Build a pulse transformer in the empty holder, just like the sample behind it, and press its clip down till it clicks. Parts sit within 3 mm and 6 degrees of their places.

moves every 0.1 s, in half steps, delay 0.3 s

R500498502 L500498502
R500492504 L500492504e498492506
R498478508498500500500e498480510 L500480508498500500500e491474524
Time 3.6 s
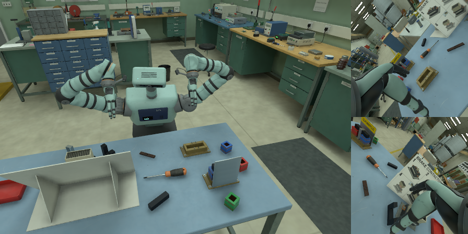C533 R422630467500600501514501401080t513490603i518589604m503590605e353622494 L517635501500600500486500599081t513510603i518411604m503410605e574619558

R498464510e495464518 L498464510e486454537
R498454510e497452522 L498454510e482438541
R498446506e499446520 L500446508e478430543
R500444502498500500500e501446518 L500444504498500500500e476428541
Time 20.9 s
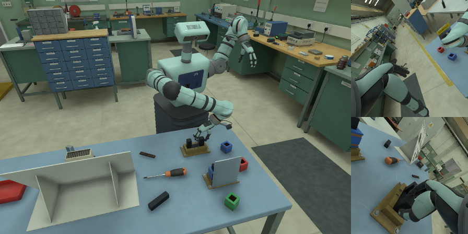C533 R530678467488599500404488476031t514518604i516561605m504562606e492607472 L595598537500600500451500587081t513510603i518411604m503410605e600563630

R549446497502486494500
R574486495501478494500
R594520490501472492500
R596530489502472490500
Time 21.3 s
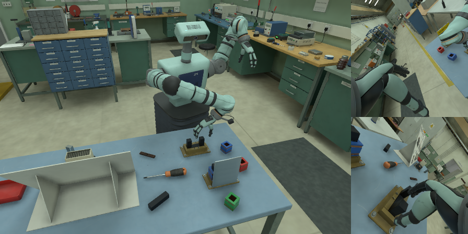C533 R533668467490599500404490473062t513502605i517577606m504577606e493599475 L594598537500600500451500587081t513510603i518411604m503410605e600563630

R586530492500474489500
R565524496500480489500
R543514497500486491500
R518504499500492496500
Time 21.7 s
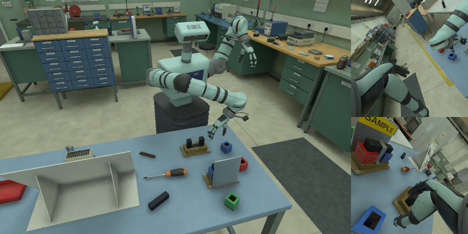C533 R550669465494600500409495458063t513501604i517577605m504577606e507602481 L595598537500600500451500587081t513510603i518411604m503410605e600563630

R502500501
hold
hold
hold
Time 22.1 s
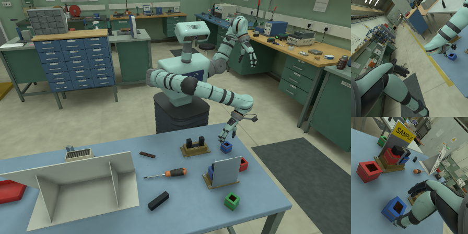C533 R563673464499600501416500446063t513501604i517577605m504577606e514607485 L595598537500600500452500587081t513510603i518411604m503410605e600563630

R496514500498500499500t500502500m500499500e498520495
R496532500t500503500i500499500
R496536500t500512500i500493500m500496499
R497534501t500501500i501500500m500500499
R497532501t500511500i500493500m500495500
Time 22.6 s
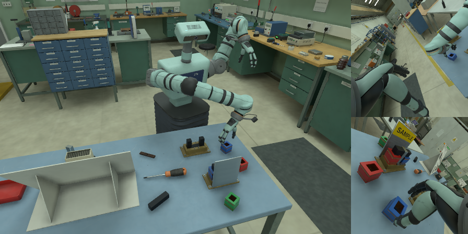C533 R563675464500600500416500446063t513502604i517577605m504577606e513609485 L595598537500600500451500587081t513510603i518411604m503410605e600563630

R497526501499498497500t500496500i500501500m500500501
R497514501
R497502501m500502500
hold
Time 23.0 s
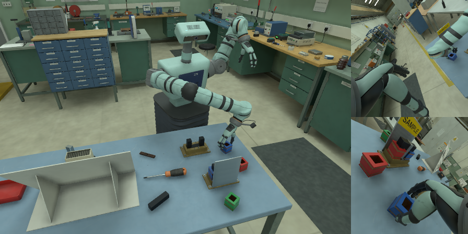C533 R563684463500600500416500446053t513508605i518574606m504575605e514615484 L595598537500600500451500587081t513510603i518411604m503410605e600563630

hold
Rt500502500i500498500m500497500
Rt500508500i500493500m500491500
R496498500t500512500i500489500m500488500
Rt500511500i500489500m500488500
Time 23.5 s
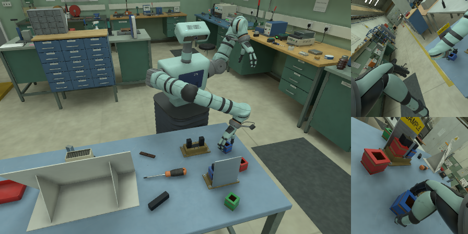C533 R563686464500600500416500445057t513505605i518574606m504575605e514616484 L595598537500600500452500587081t513510603i518411604m503410605e600563630

Rt500510500i500489500m500495500
R497496501t500501499i500498499m500499499
Rt500510498i500494498m500497498
Rt501517496i500490497m500494498
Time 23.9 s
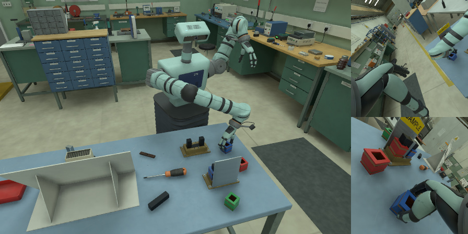C533 R563686463501600500416500445039t513513605i518564606m504564606e514616484 L595598537500600500452500587081t513510603i518411604m503410605e600563630

Rt501520496i500489498
Rt502520496i500487498m500492499
hold
Rm500492498
hold
R497492501
R497470501
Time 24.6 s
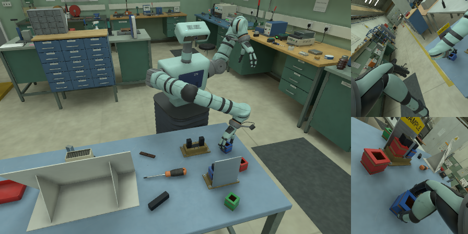C533 R563686463500600500416500445038t513513604i518563605m504564606e514616484 L595598537500600500452500587081t513510603i518411604m503410605e600563630

R493446501500498500500
R478430501500486500500
R461428500500474500500
R450444500500468500500
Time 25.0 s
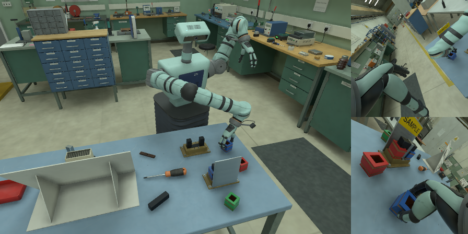C533 R563682463501600500416500445037t513513604i518563605m504564605e513614484 L595598537500600500452500587081t513510603i518411604m503410605e600563630

R448464499502466501500e437466470
R448474499502464501500e434476471
R448478499499464502500
R448480499499464502500
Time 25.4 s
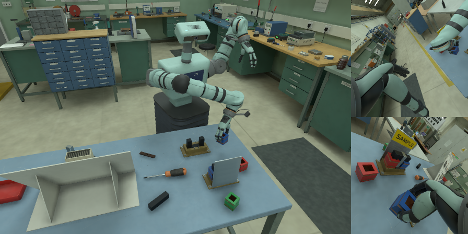C533 R555669463501600499429500430037t513513604i518563605m504564605e503601479 L595598537500600500452500587081t513510603i518411604m503410605e600563630

R450480500502464501500
R449478502502466501500
R447478501500466500500
R448480499500464500500
